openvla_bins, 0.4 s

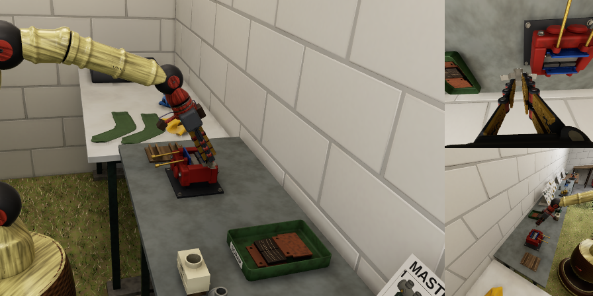R -42 20 1326, 38 76 53, -32 -43 84, 15. Base. Camera 757, 7 -90 -43

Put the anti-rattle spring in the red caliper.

115 112 152 128 128 128 0 128 128 128
